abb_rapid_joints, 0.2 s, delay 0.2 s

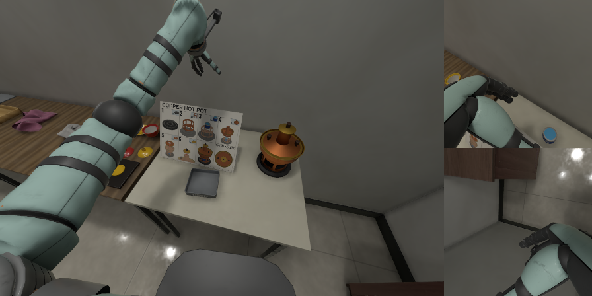R joints -37 94 45 139 90 -119 -56, 330 -522 363, 64 -76 -6, -17 -7 -98, 60, tips 13 -11 103, 13 88 104, 6 36 62. L joints 85 28 -27 64 76 -122 139, 673 124 426, 31 -48 -82, -58 -78 23, 81, tips 13 10 103, 18 -89 104, 3 -89 105. Torso joints 305. Base. Head 7 43. Camera 108 8 634, 67 9 -73, 12 -99 -1
T_ROB_R: MoveAbsJ [-36.8,94.2,45.4,138.6,89.8,-119.2,-56.1], vmax, fine, tool0;
T_ROB_R: g_MoveTo 59.9;
T_ROB_R: Set_thumb [12.7,-10.6,103.2];
T_ROB_R: Set_index [13.0,87.6,104.3];
T_ROB_R: Set_middle [5.5,36.3,62.4];
T_ROB_L: MoveAbsJ [85.1,27.7,-26.8,63.5,75.5,-121.5,139.2], vmax, fine, tool0;
T_ROB_L: g_MoveTo 80.6;
T_ROB_L: Set_thumb [12.7,10.3,103.3];
T_ROB_L: Set_index [17.8,-89.0,104.3];
T_ROB_L: Set_middle [3.4,-89.5,105.3];
Set_torso [305.3];
Set_base [0.0,0.0,0.0];
Set_head [6.8,43.4];

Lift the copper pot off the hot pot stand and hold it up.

T_ROB_R: MoveAbsJ [-26.7,81.4,35.4,137.5,83.6,-111.3,-7.4], vmax, fine, tool0;
T_ROB_R: g_MoveTo 60.0;
T_ROB_R: Set_thumb [12.6,-10.3,103.3];
T_ROB_R: Set_index [13.6,89.0,104.3];
T_ROB_R: Set_middle [5.5,36.3,62.2];
T_ROB_L: MoveAbsJ [84.9,27.6,-26.7,63.5,75.2,-121.4,139.0], vmax, fine, tool0;
Set_torso [306.7];
Set_base [0.0,-0.1,0.0];
